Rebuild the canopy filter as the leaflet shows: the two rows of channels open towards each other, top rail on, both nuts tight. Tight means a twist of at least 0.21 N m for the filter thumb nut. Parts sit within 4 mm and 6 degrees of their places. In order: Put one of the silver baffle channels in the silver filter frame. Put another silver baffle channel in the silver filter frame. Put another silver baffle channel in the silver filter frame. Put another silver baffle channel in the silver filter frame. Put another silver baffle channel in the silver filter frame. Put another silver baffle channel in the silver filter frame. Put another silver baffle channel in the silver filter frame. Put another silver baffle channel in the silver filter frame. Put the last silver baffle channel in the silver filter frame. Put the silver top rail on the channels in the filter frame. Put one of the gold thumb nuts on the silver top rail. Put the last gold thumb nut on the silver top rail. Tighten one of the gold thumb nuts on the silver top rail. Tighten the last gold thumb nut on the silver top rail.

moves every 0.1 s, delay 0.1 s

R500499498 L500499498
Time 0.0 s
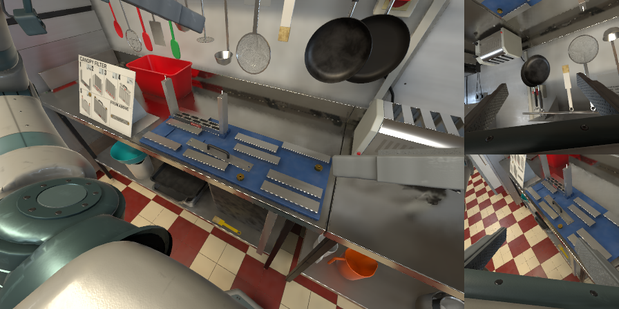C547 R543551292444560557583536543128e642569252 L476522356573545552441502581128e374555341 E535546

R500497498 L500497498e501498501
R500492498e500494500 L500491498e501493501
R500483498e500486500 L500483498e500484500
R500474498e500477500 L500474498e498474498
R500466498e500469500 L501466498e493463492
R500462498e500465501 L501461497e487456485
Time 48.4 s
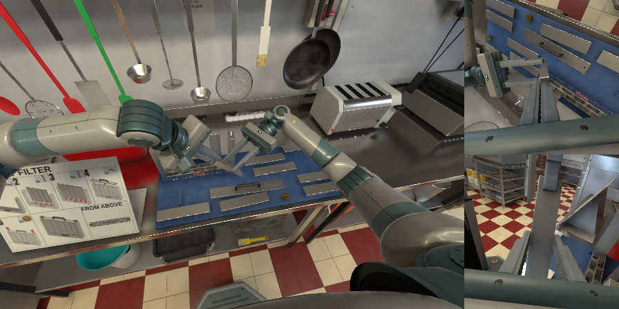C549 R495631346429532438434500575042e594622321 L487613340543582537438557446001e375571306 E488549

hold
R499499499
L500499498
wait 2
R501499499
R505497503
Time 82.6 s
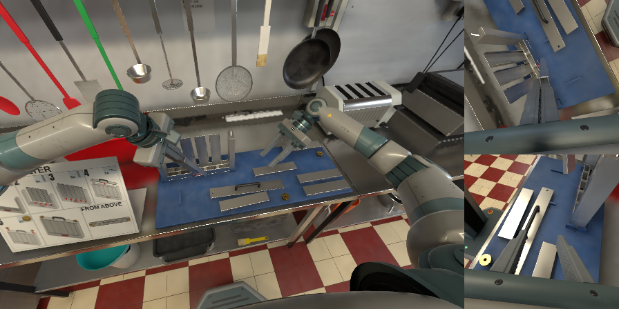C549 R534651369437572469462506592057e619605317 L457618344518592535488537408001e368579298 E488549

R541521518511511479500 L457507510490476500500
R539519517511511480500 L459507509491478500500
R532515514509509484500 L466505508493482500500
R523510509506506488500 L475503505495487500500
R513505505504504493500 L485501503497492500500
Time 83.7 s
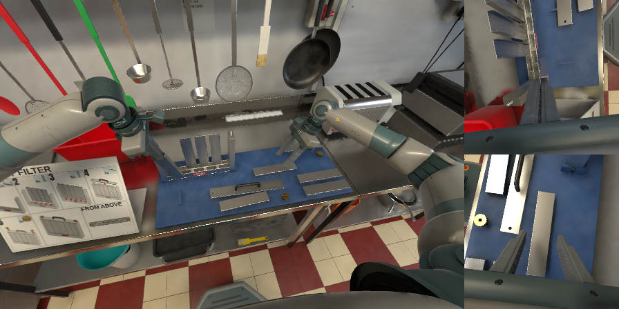C549 R551660377459591491479500598057e628598313 L439621349507596526520524405001e362579293 E488549

R492516497 L497501516
R488523497 L495503524
R486528496 L494504531
R486529496 L494504533
R487527496 L495505528
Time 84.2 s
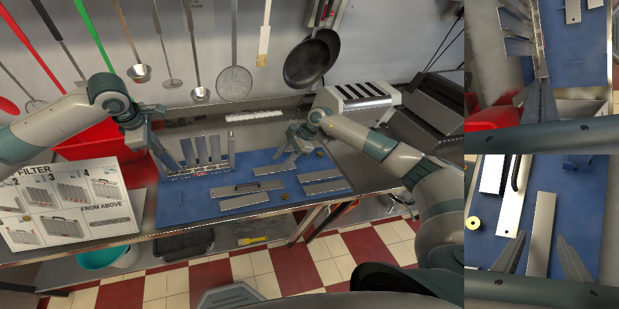C549 R548668377459591491479500598057e625601313 L438622357507596525520523405001e364579294 E488549

R488524496 L496507520
R491517496 L497508510
L498508503
L497506497
R499501499500500500460 L496503494
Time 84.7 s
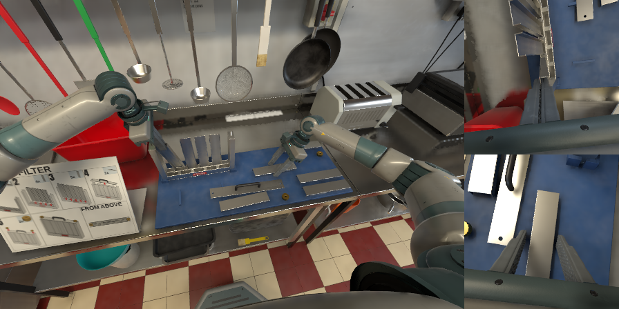C549 R545675376459591491479500598057e622606313 L436625364508596525520523405001e366580296 E488549

R499500499500500500460 L495501493500500501500
R499500499500500500460 L496500495498500501500
R499500499500500500490 L498500503494500502500
R499500499500500500490 L501500511489500503500
R500500499500500500490 L503502518486500505500
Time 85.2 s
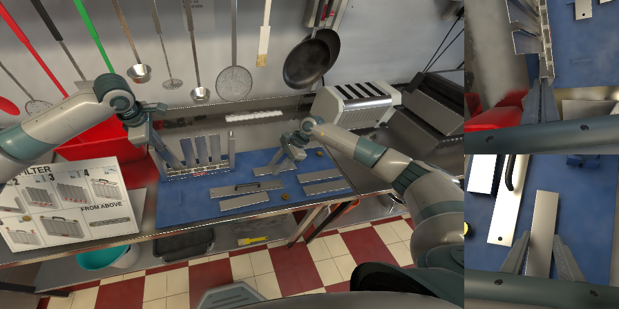C549 R544676376459591491479500598042e622606313 L436626363507597524520522404001e365580295 E488549

L505503521485500505500
L506504520485500505500
L506503519487499505500
L505503515489499504500
L503502510493500503500
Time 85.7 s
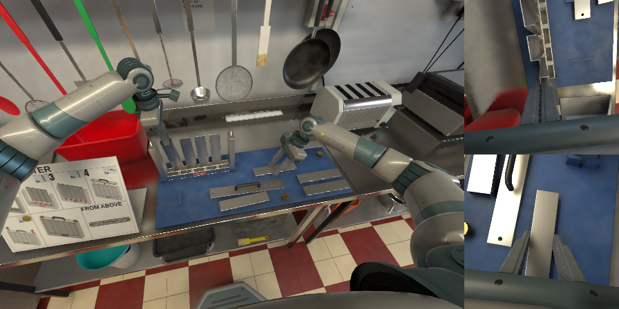C549 R544676376459591491479500598042e622606313 L438628372502600505519505402001e377577306 E488549

L501501505496500502500
hold
hold
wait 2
R499493499 L499501499
R498486498 L499503499
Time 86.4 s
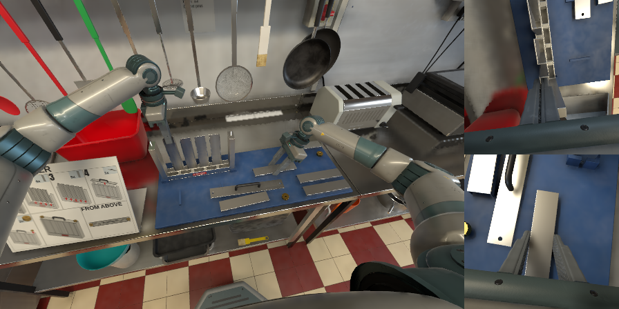C549 R544676376459591491479500598042e622606313 L439628374500600500520500402001e383575311 E488549

R494473496500501502500 L499508499
R488462492501503504500 L499511498500500500515
R477456486501506509500 L499510498500500500508
R466456480501510513500
R457458475501512517500 L500500498
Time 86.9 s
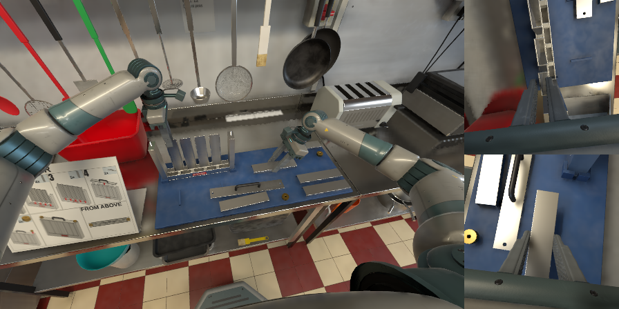C549 R542666374456590493481498598042e625603312 L439631374500600500520500402014e383577310 E488549

R452460472501514519500 L500492498
R448461470501515521500 L501480498499499500500
R447461469501515522500 L502470497498498499512e502477506
R447461469501515522500 L506468494496494497500e502475506
R448461469501515522500 L510471490494491494500e502476506
